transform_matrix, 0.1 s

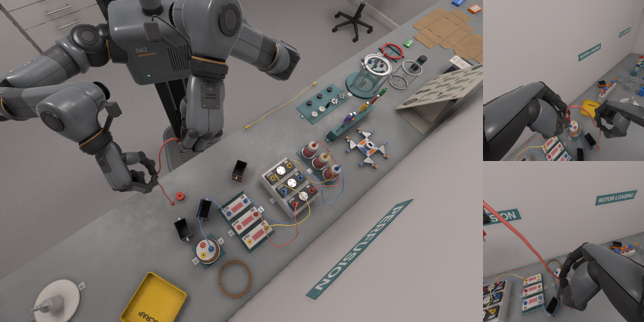R 591 -81 1232, 1 61 -79, 96 -22 -16, 0, tips 18 37 108, 24 50 110, 6 44 65, -13 42 58. L 588 17 1367, -1 -40 -91, -100 0 1, 0, tips 16 -41 122, 25 -60 126, 6 -45 120, -14 -43 56. Base. Camera 823 42 1780, -37 16 -92, 28 96 6
right matrix: 0.269 0.963 0.010 0.591 0.763 -0.219 0.608 -0.081 0.587 -0.156 -0.794 1.232; gripper: 0.000; thumb: 0.018 0.037 0.108; index: 0.024 0.050 0.110; middle: 0.006 0.044 0.065; ring: -0.013 0.042 0.058
left matrix: 0.010 -1.000 -0.012 0.588 -0.914 -0.004 -0.405 0.017 0.405 0.015 -0.914 1.367; gripper: 0.000; thumb: 0.016 -0.041 0.122; index: 0.025 -0.060 0.126; middle: 0.006 -0.045 0.120; ring: -0.014 -0.043 0.056
base: 0.000 0.000 0.000

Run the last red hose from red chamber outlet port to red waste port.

right matrix: 0.270 0.963 0.010 0.592 0.763 -0.220 0.607 -0.081 0.587 -0.156 -0.794 1.232; thumb: 0.018 0.042 0.106; index: 0.024 0.046 0.106
left matrix: 0.010 -1.000 -0.011 0.588 -0.914 -0.005 -0.405 0.017 0.405 0.014 -0.914 1.367; thumb: 0.026 -0.084 0.094; index: 0.022 -0.024 0.107; middle: 0.006 -0.031 0.110; ring: -0.013 -0.043 0.056
